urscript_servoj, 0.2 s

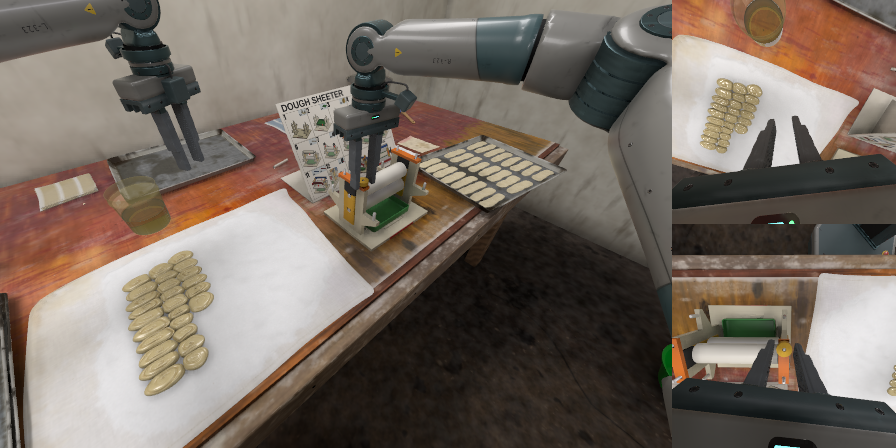R joints 112 17 -104 80 -69 87 28, 663 -62 179, 0 -1 -100, -53 85 0, 34. L joints 119 42 -106 85 -70 96 111, 649 310 238, 0 0 -100, 94 -34 0, 29. Torso joints 604. Base. Head 0 42. Camera 140 1 516, 74 0 -67, 0 -100 0
servoj([1.9480, 0.3018, -1.8122, 1.3985, -1.1999, 1.5219, 0.4823]) # right
rq_move(187) # right
servoj([2.0733, 0.7371, -1.8490, 1.4834, -1.2146, 1.6676, 1.9324]) # left
rq_move(197) # left
set_torso([0.604])
set_base([0.000, 0.000, 0.0000])
set_head([-0.0006, 0.7322])

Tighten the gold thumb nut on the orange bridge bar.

servoj([1.9041, 0.3115, -1.7389, 1.4039, -1.2564, 1.5676, -0.1416]) # right
set_base([0.000, 0.000, -0.0004])
set_head([-0.0031, 0.7321])
